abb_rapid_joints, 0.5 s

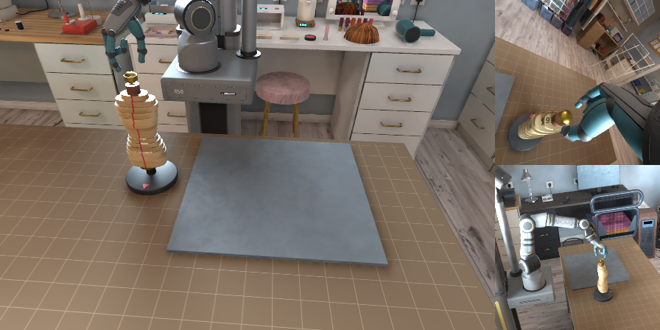R joints 57 -1 57 108 -27 49 51, 480 -46 305, -5 3 -100, 79 -61 -6, 26, tips 13 13 104, 13 66 105, 6 37 62. Torso joints 515. Base. Camera 1105 236 549, -79 -5 -62, -7 100 1
MoveAbsJ [56.9,-0.8,57.1,107.7,-26.7,48.6,51.4], vmax, fine, tool0;
g_MoveTo 26.2;
Set_thumb [12.7,12.6,104.0];
Set_index [12.5,66.1,105.0];
Set_middle [5.6,36.8,61.8];
Set_torso [515.1];
Set_base [0.0,0.0,0.0];

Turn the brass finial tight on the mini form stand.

MoveAbsJ [54.5,2.2,40.4,104.7,21.9,46.9,-44.1], vmax, fine, tool0;
Set_thumb [12.7,12.5,104.0];
Set_index [12.6,65.8,105.0];
Set_middle [5.6,36.7,61.0];
